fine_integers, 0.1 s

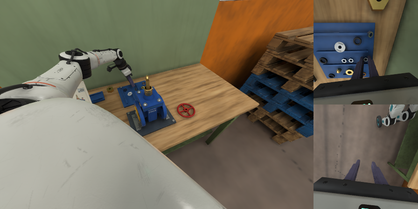R 382 -588 1128, 0 0 -100, 40 92 0, 45. L 520 634 805, 23 -6 -97, 27 96 0, 16. Base. Head 40 49. Camera 130 50 1329, 50 43 -75, 64 -76 0
38165,-58785,112769,6430,30703,2,4544,52044,63406,80469,4025,28751,-469,1615,0,0,0,7004,8501

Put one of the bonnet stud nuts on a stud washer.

38164,-58785,112769,6429,30703,3,4544,52043,63404,81970,4018,28753,-451,1016,-2,1,-1,6996,8501
